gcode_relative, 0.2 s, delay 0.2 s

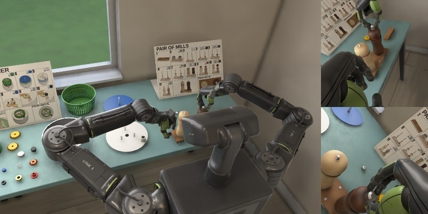R 511 -254 185, -1 -1 -100, 94 35 -1, 16, tips 14 31 124, 23 62 125, 5 63 125, -10 42 57, -22 41 51. L 370 -26 218, -28 -28 -92, -71 70 0, 13, tips 18 -27 107, 17 -67 108, 6 -44 74, -10 -40 66, -22 -39 59. Base. Camera -336 341 1079, 68 -29 -67, -34 -94 6

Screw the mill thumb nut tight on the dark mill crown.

T1 G91 G1 X-0.1 Y0.0 Z-0.7 A-0.3 B0.3 C21.1 S17.7
T1 M100 (ring) -1.0 1.9 2.4
T2 G91 G1 X0.0 Y0.0 Z0.0 A0.0 B0.0 C0.0 S12.8
